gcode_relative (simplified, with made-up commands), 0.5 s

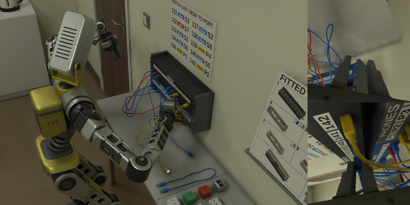R 498 -139 277, 63 77 -7, -5 -5 -100, 12. L 413 360 304, 29 -30 -91, 72 69 0, 28. Base. Camera -209 -1341 1245, 37 73 -57, 89 -45 0

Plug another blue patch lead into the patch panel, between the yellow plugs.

T1 G91 G1 X8.9 Y3.5 Z-1.4 A1.8 B-1.3 C-0.3 S0.4
